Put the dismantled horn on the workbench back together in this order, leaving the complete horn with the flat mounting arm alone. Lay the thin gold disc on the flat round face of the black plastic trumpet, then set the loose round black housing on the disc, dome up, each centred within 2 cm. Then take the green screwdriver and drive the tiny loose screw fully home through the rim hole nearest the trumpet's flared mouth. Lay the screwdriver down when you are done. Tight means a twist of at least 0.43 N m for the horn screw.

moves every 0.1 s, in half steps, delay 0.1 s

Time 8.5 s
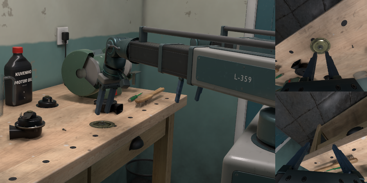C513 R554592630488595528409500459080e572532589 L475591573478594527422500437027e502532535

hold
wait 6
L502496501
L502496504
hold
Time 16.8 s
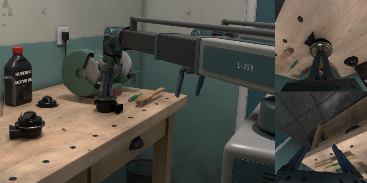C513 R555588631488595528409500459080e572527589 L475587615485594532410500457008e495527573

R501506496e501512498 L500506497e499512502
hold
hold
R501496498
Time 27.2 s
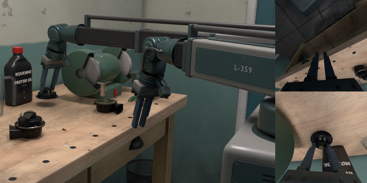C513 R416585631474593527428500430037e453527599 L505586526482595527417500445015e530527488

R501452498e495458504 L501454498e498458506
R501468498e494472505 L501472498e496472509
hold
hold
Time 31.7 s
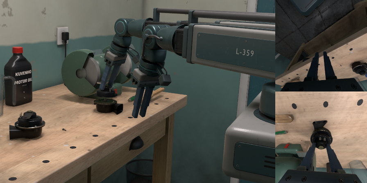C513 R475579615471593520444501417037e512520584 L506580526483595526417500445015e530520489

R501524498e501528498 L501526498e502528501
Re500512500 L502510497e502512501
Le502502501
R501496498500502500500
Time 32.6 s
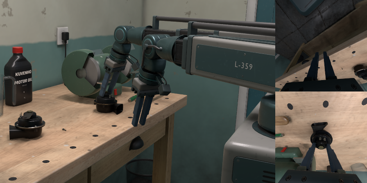C513 R475585615471593520443500418037e511526584 L506586526483595526417500445015e530526489

L501498498
hold
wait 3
R502494497 L501496498
R502484497e501488498 L501486498e500488503
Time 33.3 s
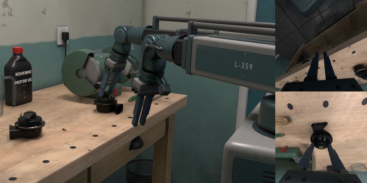C513 R475585615471593520443500418046e511526584 L506585526483595526417500445015e530526489

R501468498e500472500 L501470498e500472503
R501456498e500460500 L501458498e500460503
R501456498e500460500 L501456498e500460503
R501464498e500468500 L501466498e500468503
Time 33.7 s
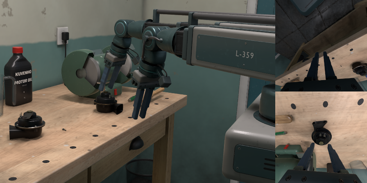C513 R475577615471593520443500418046e511518584 L506578526483595526417500445015e530518489

Re500484500 L501482498e500484503
R501494498
hold
hold
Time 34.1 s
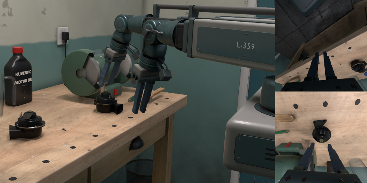C513 R475575615471593520443500418046e511516584 L506576526483595526417500445015e530516489

hold
R501500498 L501502498
R501512498e501516498 L501514498e500516503
R501528498e501532498 L501530498e502532501
R501538498e500540500 L501540498e500540503
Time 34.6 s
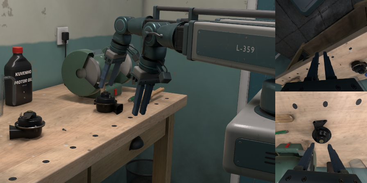C513 R475579615471593521443500418046e511520584 L506580526483595526417500445015e530520489

R501536498e501540498 L501538498e502540501
R501524498e501528498 L502526497e502528501
hold
hold
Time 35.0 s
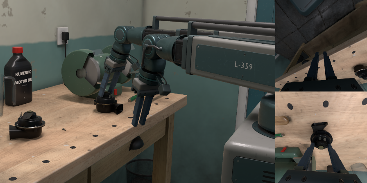C513 R475585615471593521443500418046e511526584 L506586526483595526417500445015e530526489

R502494497500500500492
hold
hold
hold
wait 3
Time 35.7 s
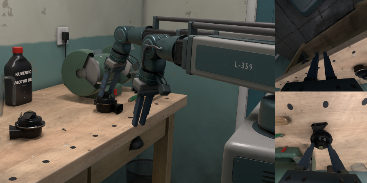C513 R475585615471593521443500418040e512526584 L506586526483595526417500445015e530526489

R501496498500500500492
hold
R501496498500500500492
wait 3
R501494498 L501496498
R501492498 L501494498
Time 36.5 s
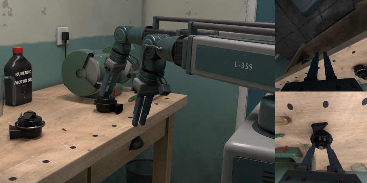C513 R475585615471593520443500418037e511526584 L506586526483595526417500445015e530526489

L501494498
hold
hold
R501496498500498500500
R501496498500496500500
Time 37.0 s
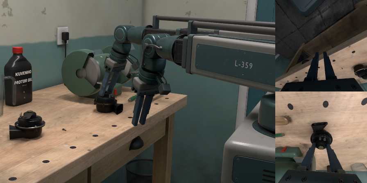C513 R475584615471593520444500417037e511526585 L506585526483595526417500445015e530526489

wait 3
R501496498 L501498498
R501498498 L501500498
hold
hold
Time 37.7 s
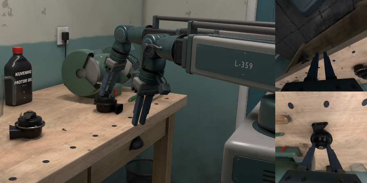C513 R475585615470593520445500417037e511526585 L506585526483595526417500445015e530526489

hold
R501496498500498500510
R501496498500498500509
hold
hold
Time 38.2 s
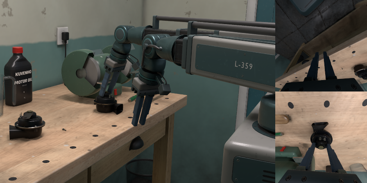C513 R474585615470593519446500416047e511526585 L506585526483595526417500445015e530526489

hold
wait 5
R500492497 L501494498
R500480497e501484498 L501482498e500484503
R501464498e501468498 L501466498e502468501
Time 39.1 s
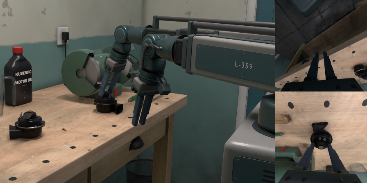C513 R474584615470593520446500416046e511524585 L506585526483595526417500445015e530524489

R504454498e501460498 L502456497e502460501
R502456497e501460498 L502458497e502460501
R501468498e501472498 L501470498e500472503
hold
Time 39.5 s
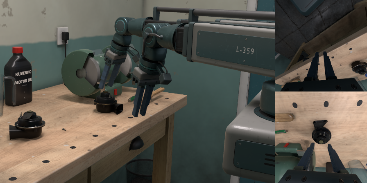C513 R474576615470593520446500416046e511516585 L506577526483595526417500445015e530516489

hold
R520498507500506500500 L489500504499514502500
R541496518500510500500 L477498511496530502500
R566496529500514500500 L464500518495546504500
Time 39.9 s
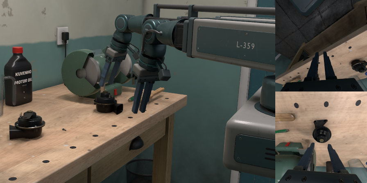C513 R477575616471593520443500418046e515516586 L504576527484595526413499451015e526516490

R584498538500518500500 L456500522494560505503
R589498541500520500500 L452500524494566505500
R589498541498520499500 L449500525496568505500
R589498541498520499500 L449500525495568506500
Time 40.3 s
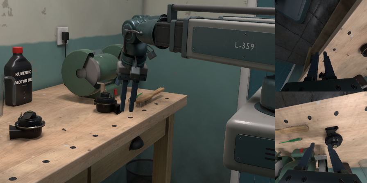C513 R495575625474594524433500426046e529516591 L494577532493596527400495495015e511516497

R589498541498518499500 L449500525494568505504
R589496541498518499500 L449500525494568505500
R589496541501520498500 L448500524494568505500
R590498539501520498500 L449500522494568505500
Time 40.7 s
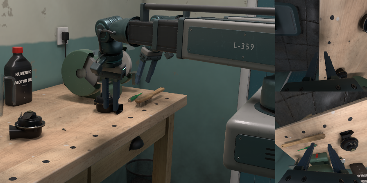C513 R514575635478594526423499436046e544516598 L482577538503597524411492545020e495516506

R590498539498520499500 L449502522495568506500
R591498542498520499500 L449500522495570506500
R591498542500520497500 L447500521494570505503
R589498541500520497500 L446500522494568505500
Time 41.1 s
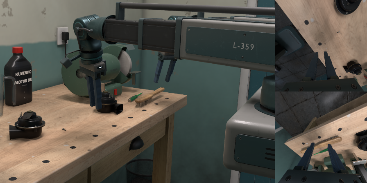C513 R532576643482594528415499447046e554516603 L472578543509598517441491580020e483516514

R589496541501520498500 L445500521495568506500
R590496539500520500500 L446500520495568506500
R590496539498520499500 L447498521494568505500
R590498539500520497500 L446498522494566505500
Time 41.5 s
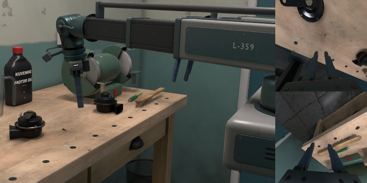C513 R551576653487595530408499461046e568516610 L459579548511599507490494599023e470516525

R586498539500518497500 L447498521494562505500
R570496530500516500500 L458498516496552505500
R550496520500512500500 L470496510498538503500
R526496509 L485496504499520502500
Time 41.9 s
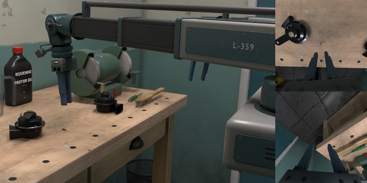C513 R571576662492595530403500475046e582516618 L447579553509600497539499592023e459516537

L496496499
hold
hold
hold
hold
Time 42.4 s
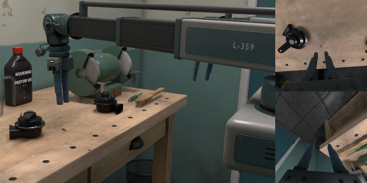C513 R572576663493595530403500476046e582516619 L446579554508600496543500590023e458516538

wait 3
R500500497 L501502498
R500514497e498518499 L501514498e500518500
R501530498e499532502 L501530498e500532500
R501542498e498542503 L500544497e501542498
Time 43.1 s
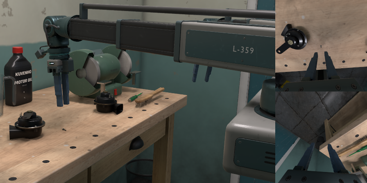C513 R572580663493595530403500476046e582520619 L446583554508600496543500590023e458520538

R502546497e498544503 L501548496e501544498
R501542496e500544500 L502544497e501544498
R500532497e500536497 L501532498e499536502
R501514498e498518499 L501514498e499518502
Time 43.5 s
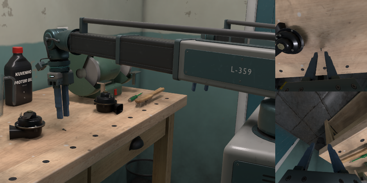C513 R572589663493595530403500476046e582530619 L446592554508600496543500590023e458530538

hold
hold
L500496497
R500496497
hold
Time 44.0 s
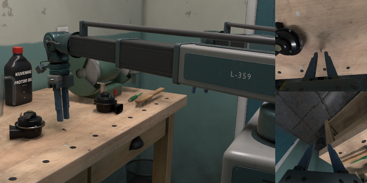C513 R572590663493595530403500476046e582530619 L446593554508600496543500590023e458530538

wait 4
L494496501
L490496503
L493498502
L498496499
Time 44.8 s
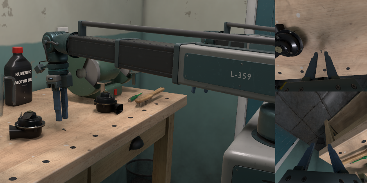C513 R572590663493595530403500476046e582530619 L445593554508600496543500590023e457530538

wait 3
L501498498
R501506498e500510500 L501508498e502510501
R501522498e500526500 L501522498e502526501
R501534498e500538500 L500534497e502538501
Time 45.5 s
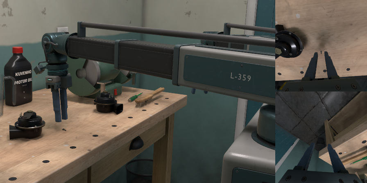C513 R572592663493595530403500476046e582533619 L445595555508600496543500590023e457533538

R500532497e498536499 L500534497e502536501
R501522496e498526499 L500522497e502526501
hold
hold
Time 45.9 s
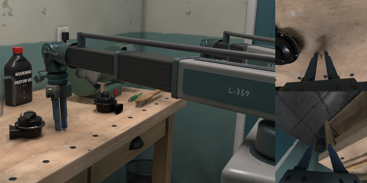C513 R572598663493595530403500476046e582538619 L444601555508600496543500590023e457538538

R501494498
hold
hold
L502496497499500502493
hold
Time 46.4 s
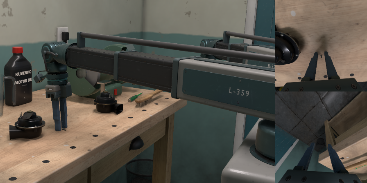C513 R572598663493595530403500476046e582538619 L444601554508600496543500590023e457538538

L501496498
hold
hold
L500496497502500501494
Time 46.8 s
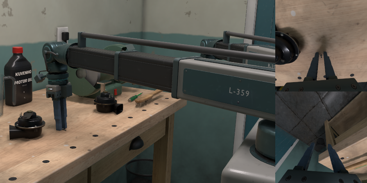C513 R572598663493595530403500476046e582538619 L445601555508600496543501590016e457538539

hold
L502496497500500500497
hold
L501496498500500500497
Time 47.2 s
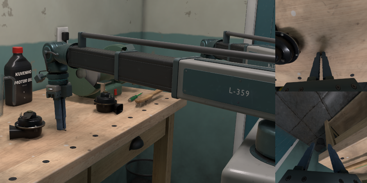C513 R572598663493595530403500476046e582538619 L445601554507600496543500590006e457538539

hold
hold
L500496497501500498504
hold
hold
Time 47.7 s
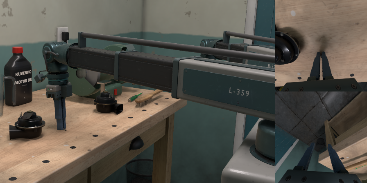C513 R572598663493595530403500476046e582538619 L444601554508600496543500590005e457538538

hold
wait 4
R501488498e500492500 L501490498e502492501
R501476498e500480500 L501478498e502480501
R501468498e498472499 L502468497e502472501
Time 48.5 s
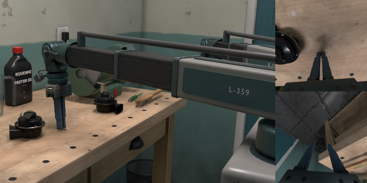C513 R572596663493595530403500476046e582536619 L445599555508600496543500590005e457536538

R501472496e498476499 L502472497e502476501
R501484496
hold
L500498497
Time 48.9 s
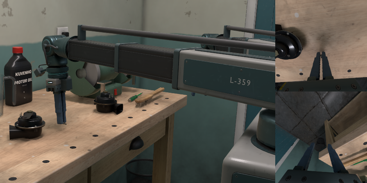C513 R572593663493595530403500476046e582533619 L445596554508600496543500590005e457533538

L500496497
hold
R501496498 L502496501500500503500
L510498513503498510500
L521498528506496519500
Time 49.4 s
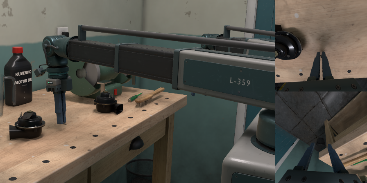C513 R572593663493595530403500476046e582533619 L445596555506600497543500590005e457533539

L531494545509494532500
L539490559513492540500
L542482561513492542500
L542474561513492542500
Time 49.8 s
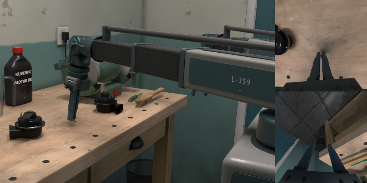C513 R572593663493595530403500476046e582533619 L453594568478597504537504593005e481533545

L541466563513492542500
L541460563515492541500
L542452561515492541500
L543446559513492542500
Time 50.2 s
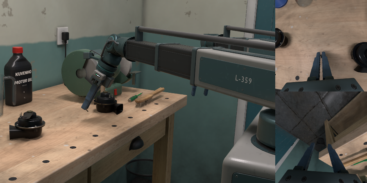C513 R572593663493595530403500476046e582533619 L462587582449585511529505595005e505533553

L543440559512492541500
L542436558513492540500
L541432555513492540500
L541430553511492538500
